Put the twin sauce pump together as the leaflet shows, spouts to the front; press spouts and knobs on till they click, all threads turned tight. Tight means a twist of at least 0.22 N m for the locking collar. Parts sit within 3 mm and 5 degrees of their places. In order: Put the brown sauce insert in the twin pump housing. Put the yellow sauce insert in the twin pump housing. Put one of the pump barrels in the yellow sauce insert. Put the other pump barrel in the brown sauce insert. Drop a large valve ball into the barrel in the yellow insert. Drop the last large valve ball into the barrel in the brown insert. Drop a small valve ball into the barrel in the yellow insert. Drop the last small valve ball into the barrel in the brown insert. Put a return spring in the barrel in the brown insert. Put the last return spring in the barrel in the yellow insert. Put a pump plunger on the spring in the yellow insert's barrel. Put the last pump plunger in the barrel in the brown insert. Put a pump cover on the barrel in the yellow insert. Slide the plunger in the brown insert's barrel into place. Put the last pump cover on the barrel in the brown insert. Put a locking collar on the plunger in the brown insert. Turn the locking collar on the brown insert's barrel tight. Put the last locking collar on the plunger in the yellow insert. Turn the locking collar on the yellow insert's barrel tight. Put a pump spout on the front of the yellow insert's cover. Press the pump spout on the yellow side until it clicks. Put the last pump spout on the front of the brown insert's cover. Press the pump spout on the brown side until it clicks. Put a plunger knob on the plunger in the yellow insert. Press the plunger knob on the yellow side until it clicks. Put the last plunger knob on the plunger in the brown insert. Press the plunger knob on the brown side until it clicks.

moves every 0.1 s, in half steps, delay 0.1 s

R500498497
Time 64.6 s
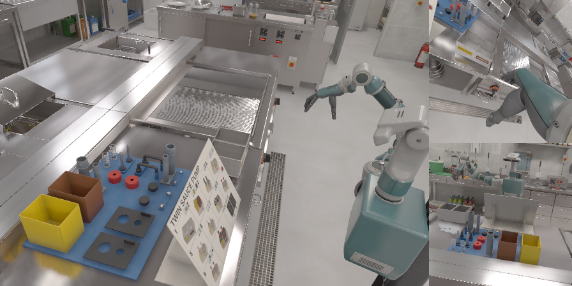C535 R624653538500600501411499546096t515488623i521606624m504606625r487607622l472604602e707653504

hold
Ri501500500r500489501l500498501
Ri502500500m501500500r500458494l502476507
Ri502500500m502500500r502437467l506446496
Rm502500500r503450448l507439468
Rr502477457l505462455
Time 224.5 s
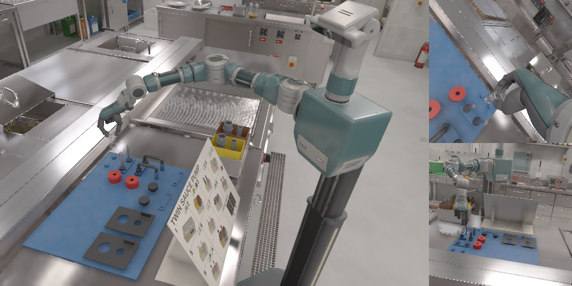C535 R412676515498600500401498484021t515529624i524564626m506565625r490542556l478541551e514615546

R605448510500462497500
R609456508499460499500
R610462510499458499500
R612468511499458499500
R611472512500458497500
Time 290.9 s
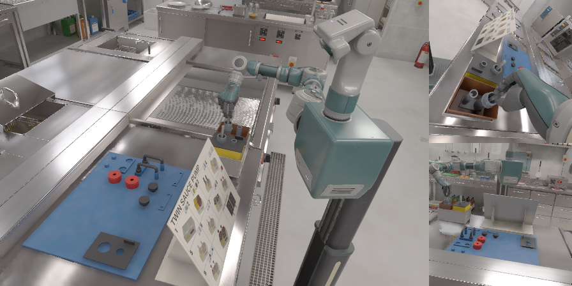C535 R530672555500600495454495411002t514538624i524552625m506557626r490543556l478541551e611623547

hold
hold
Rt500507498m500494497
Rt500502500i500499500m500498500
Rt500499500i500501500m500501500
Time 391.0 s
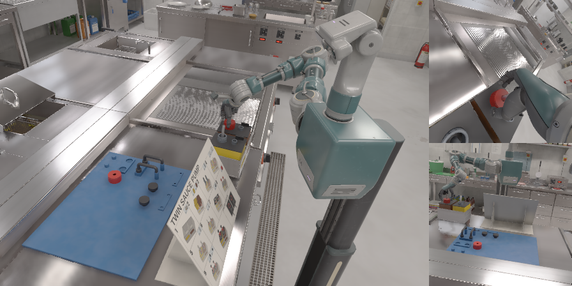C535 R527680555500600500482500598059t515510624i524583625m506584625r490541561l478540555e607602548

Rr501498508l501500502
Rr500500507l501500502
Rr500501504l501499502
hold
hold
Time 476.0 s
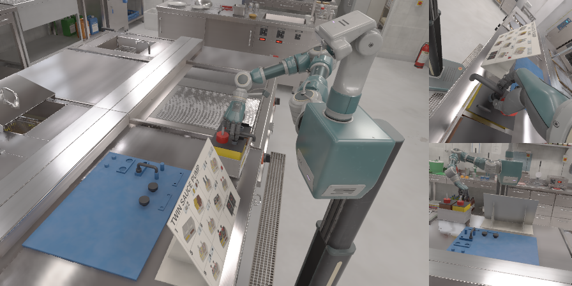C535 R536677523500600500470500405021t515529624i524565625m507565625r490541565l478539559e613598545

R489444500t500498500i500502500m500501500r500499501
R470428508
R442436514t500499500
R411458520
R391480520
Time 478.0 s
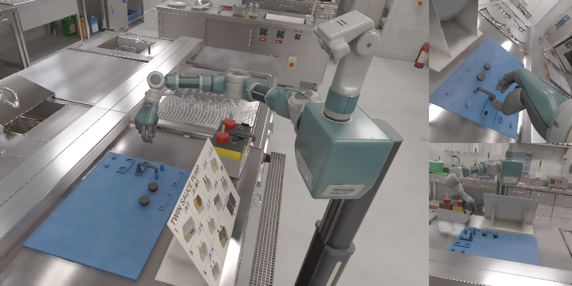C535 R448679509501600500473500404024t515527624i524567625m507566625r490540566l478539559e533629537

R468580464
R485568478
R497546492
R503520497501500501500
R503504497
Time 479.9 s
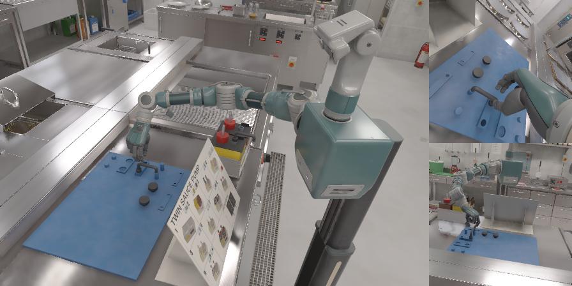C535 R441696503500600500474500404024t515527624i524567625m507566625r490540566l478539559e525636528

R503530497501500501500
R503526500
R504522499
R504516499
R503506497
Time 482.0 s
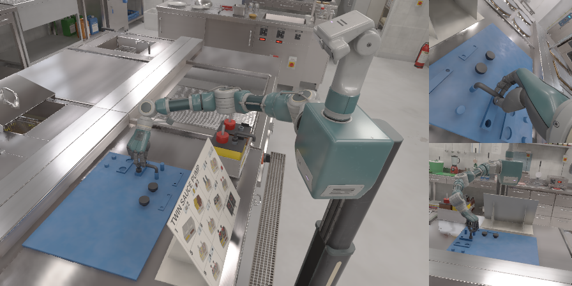C535 R441704503500600500474500404008t515536624i524558625m506558625r490540561l479540555e524640526

Rr500501497l500501498
R503488497
R503468497r500501498l500501498
R504438499
R510412501r500501499l500501498
R521396507500502500500e520456534
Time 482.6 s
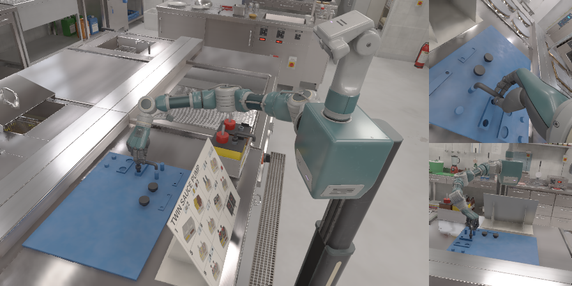C535 R441698503499600500474500404008t515536624i524558625m506558625r490541557l478541552e525638527

R536392512e530452541
R551398519r499501499
R565406524
R577416530
R585428535
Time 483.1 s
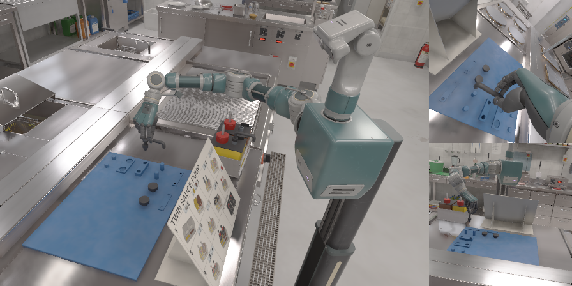C535 R451673507499600501473500404008t515536624i524558625m506558625r490542556l478542551e535627539

R590438537
R597446538501502499500
R598452539
R602460541
R604466542500500497500
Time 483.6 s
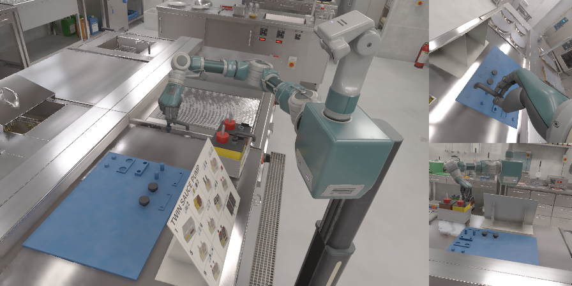C535 R474658517499600502472501404008t515536624i524558625m506558625r490542556l478542551e557619550

R605474544
R605478544
R607484542501502499500e605466501
R608488544
R608492544
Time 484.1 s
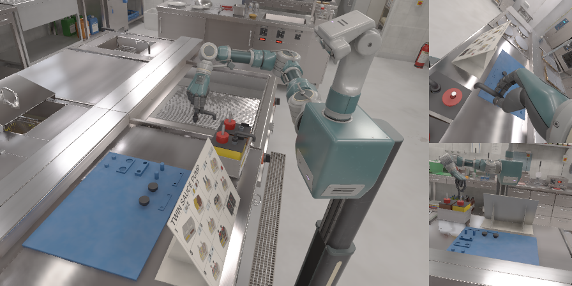C535 R501652528500600502471502404008t515536624i524558625m506558625r490542556l478542551e584608553

R608498546
R608504544501500499500
R608510544501502499500
R605516544
R601526542
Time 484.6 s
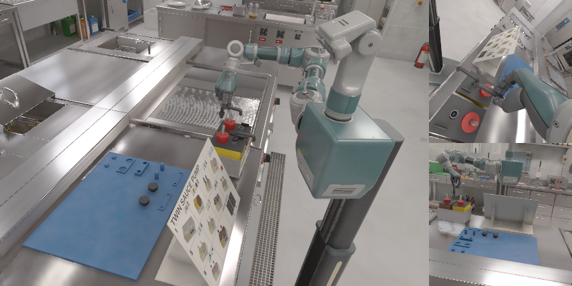C535 R528652540500600503470503405008t515536624i524558625m506558625r490542556l478542551e610601547

R591538538501500499500
R574546530
R548548519
R524540510
R507522501
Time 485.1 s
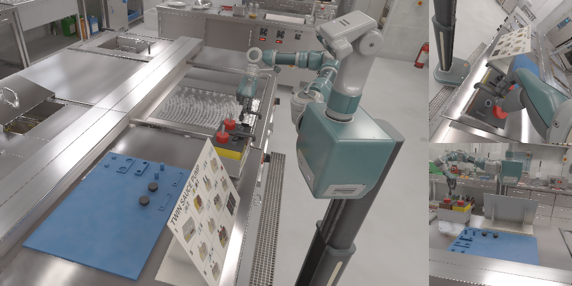C535 R550663549500600503470503405008t515536624i524558625m506558625r490542556l478542551e625601540

R499506499501500499500
R499500496
Rt501517494r500501500
hold
hold
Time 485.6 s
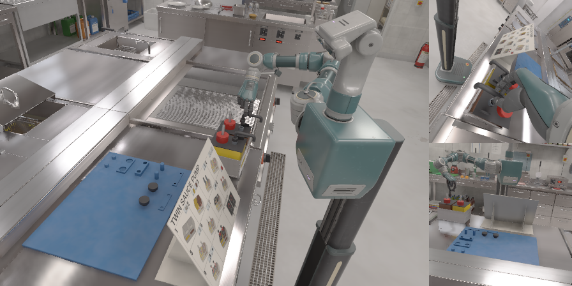C535 R550665549501600503470503405008t515536624i524558625m506559625r490543556l478542551e625601540

R499500499
hold
R496500499
R496502499
R496500499
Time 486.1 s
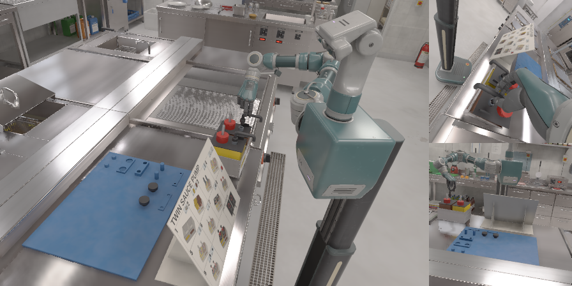C535 R550665550501600503470503405008t514536624i524558625m506558625r490543556l478542551e625601540

R497500497
hold
hold
R500508494501502501500
R500518492501504501500
R498516493501504501500
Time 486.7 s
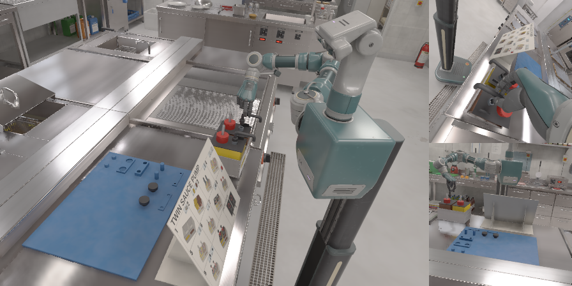C535 R550666549501600503469503405008t514536624i524558625m506558625r490543556l478542551e625601540

hold
R499502496
hold
R500500497
hold
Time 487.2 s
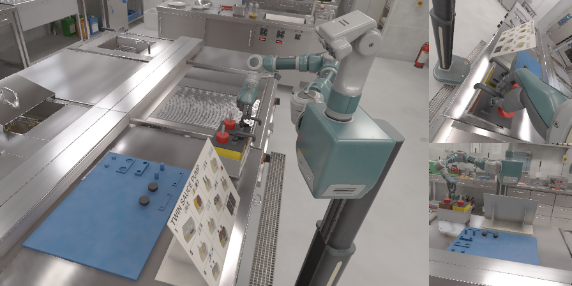C535 R550668549500600504468504405008t514536624i524558625m506558625r490543556l478542551e625601540

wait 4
R500506497
R500512497503500500500
R499514499
R499512499
R500508497
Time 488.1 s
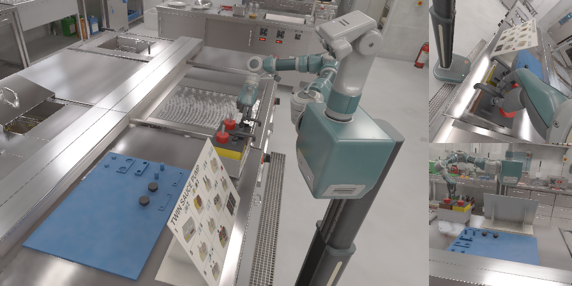C535 R550670549500600505468505406008t514536624i524558625m506558625r490543556l478542551e625601540

R500504497
hold
hold
R497500497
hold
hold
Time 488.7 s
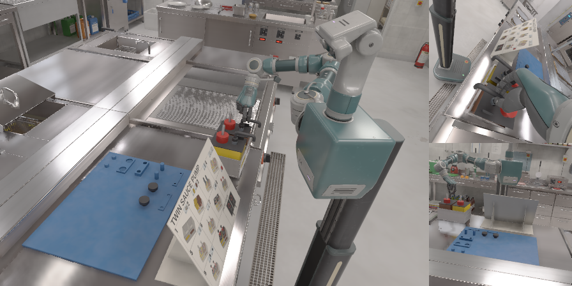C535 R550671549500600505468505406008t514536624i524558625m506558625r490543556l478542551e625602540

R500500497
hold
hold
R500498497
hold
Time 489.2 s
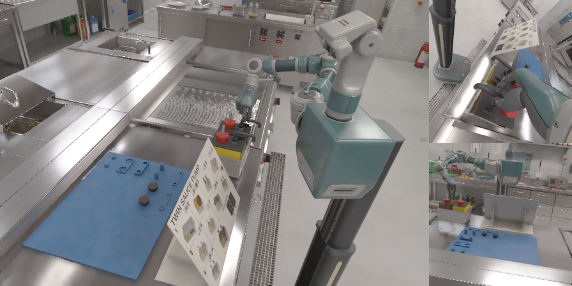C535 R550672549500600505468505406008t514536624i524558625m506558625r490543556l478542551e625602540

hold
hold
Rt501509497i499495498m500495498
Rt499500500i500499500m500499500
Rt500499500i500501500m500501500
Rt500499500i500502500m500502500
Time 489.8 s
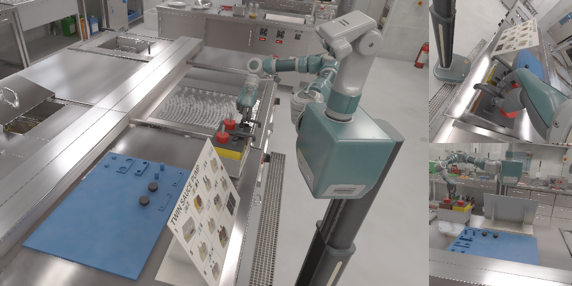C535 R550671549500600505468505406009t514534624i524558625m506559625r490543556l478542551e625602540

Rt500499500i500503500m500503500
Rt500498500i500503500m500503500
Rt501496500i500504500m500504500r500498503l500499503
Rr500499503
Ri500503500r500498507l501498506
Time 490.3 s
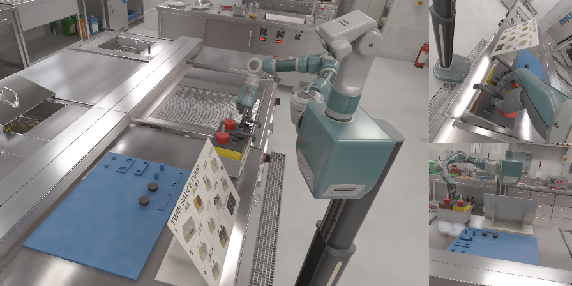C535 R550671549500600505468505406016t514531624i524562625m506563625r490543557l478542551e625602540

Rl500499504
R497502497497500500500r500500504l500500503
R492508500r500500502l500500502
R489514503497498500500r500500502
R485516504496498501500
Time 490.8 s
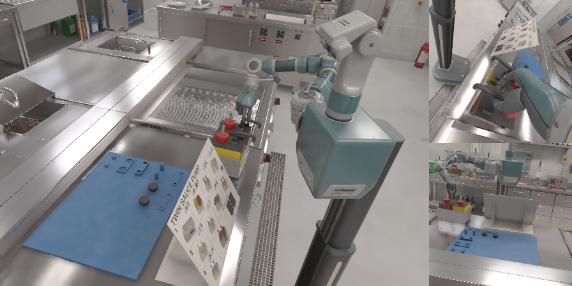C535 R549673549500600504468503405021t515529624i524565625m506565625r490541564l478540558e624603541

R485516504494498500500l501500501
R486514503
R489512503497498500500
R492508503l500499501
R494506500499500501500
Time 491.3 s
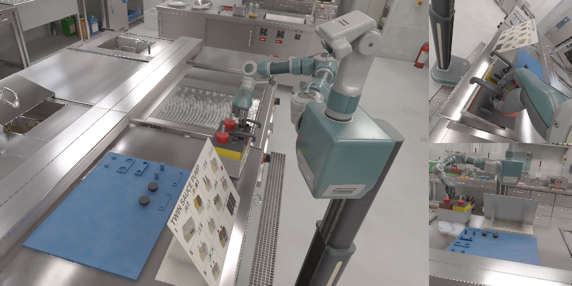C535 R546676551500600500469500405021t515529624i524565625m506565625r490541566l479540559e620604544

hold
hold
hold
R499498499t500505500i500495500m500495500
hold
Ri500495500m500495500
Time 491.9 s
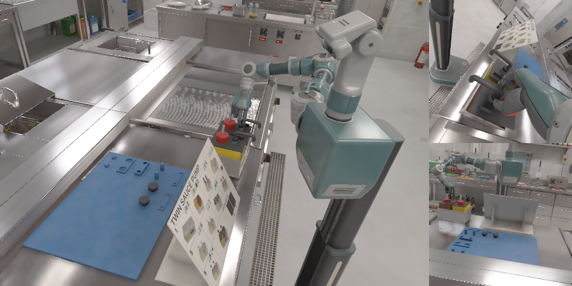C535 R545677551499600499469499405019t515530624i524564625m506564625r490541566l478539560e619605544

R500500497t500504500i500495500m500495500
Rt500504500i500495500m500495500
Rt500504500i500495500m500497500
Rt500499500m500500499
Rt501506498i499498499m500496498
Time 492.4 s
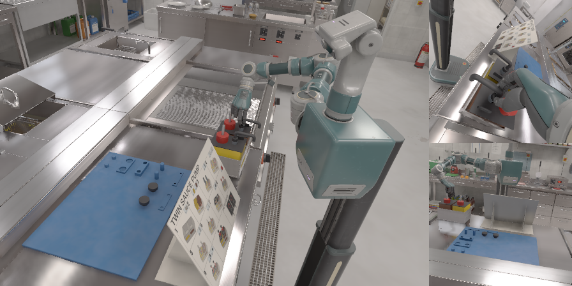C535 R545677551499600499469499405008t515535625i524557626m506558626r490541566l478539560e619605544

Rt501512496i498496498m499494497r500500497l501501498
Ri499497498l501501497
Ri499496498r500500497
Rt501510497m500495498r500500497l501500498
Rl501500498
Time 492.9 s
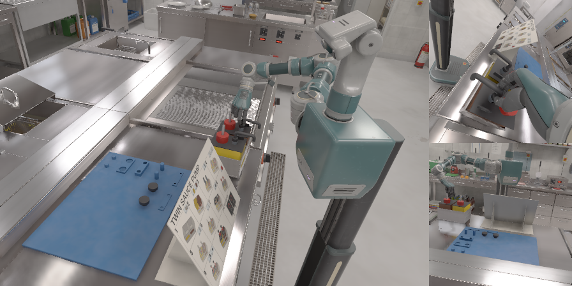C535 R545677551499600499469499405006t515536624i524557625m506557625r490541563l479540557e619605544

Rr500500497l500500498
hold
R500498497500498500500r500501497l500500498
R499498496500494500500
R499500496500492500500r500501497l500501498
